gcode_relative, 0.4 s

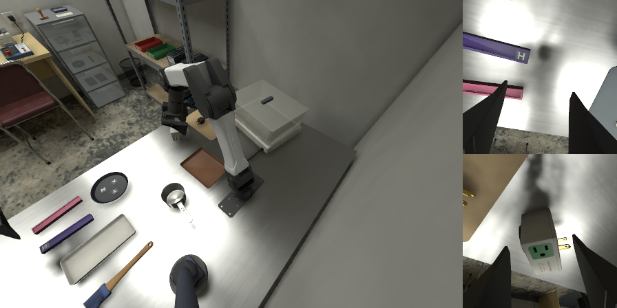R 443 -345 59, 15 24 -96, -79 61 3, 75. L 398 293 110, -1 -2 -100, 0 100 -2, 75. Camera -110 -55 637, 41 -44 -80, -74 -68 0

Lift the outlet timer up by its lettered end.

T1 G91 G1 X-0.9 Y-0.3 Z-21.7 A-0.9 B-0.3 C0.2 S60.1
